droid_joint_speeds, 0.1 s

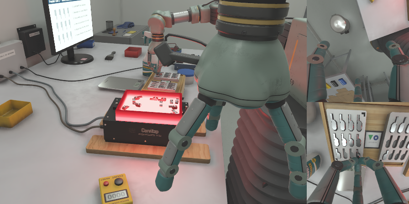R joints 109 62 -121 72 -106 96 104, 508 -521 123, -2 1 -100, 60 80 0, 0, tips 0 -7 147, 7 6 147, -6 4 146. L joints 135 65 -110 105 -117 135 -100, 399 389 327, 0 0 -100, 0 -100 0, 142, tips 0 82 147, 71 -41 147, -71 -41 147. Torso joints 312. Base. Camera 477 626 517, 4 -89 -45, -100 -5 2

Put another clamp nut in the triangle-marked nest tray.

[-0.05, 0.00, 0.01, 0.00, 0.01, -0.05, 0.03, 1.00, 0.000, 0.000, 0.000, 0.000, 0.000, 0.000, 0.000, 0.000, 0.000, 0.00, 0.00, 0.00, 0.00, 0.00, 0.00, 0.00, 0.00, 0.000, 0.000, 0.000, 0.000, 0.000, 0.000, 0.000, 0.000, 0.000, 0.000, 0.000, 0.000, 0.00]
